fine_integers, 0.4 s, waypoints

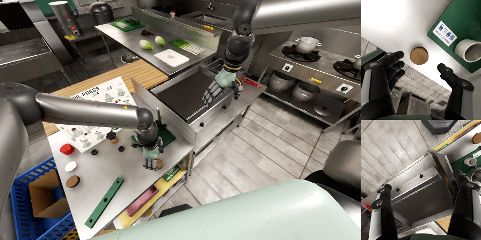R 514 -303 332, 0 0 -100, 0 100 0, 126, tips 0 -75 145, 23 74 147, 0 74 147, -23 74 147. L 422 40 77, -1 0 -100, 88 -47 -1, 72, tips 0 45 145, 23 -44 147, 0 -44 147, -23 -44 147. Base. Camera 130 -20 726, 61 -15 -78, -24 -97 0
51378,-30253,33201,-11,-31398,-21,12610,0,-7531,14509,2303,7363,14674,0,7363,14674,-2303,7363,14674,42177,4026,7709,-26858,-16149,55,7151,0,4548,14482,2303,-4366,14693,0,-4373,14671,-2303,-4357,14685,0,0,0

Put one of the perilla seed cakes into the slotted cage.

51371,-30220,33214,-10,-31408,-13,12610,0,-7528,14510,2303,7360,14675,0,7360,14675,-2303,7360,14675,41777,3979,5430,-26957,-16046,99,7208,0,4589,14482,2303,-4399,14694,0,-4406,14672,-2303,-4442,14684,-13,-6,-4
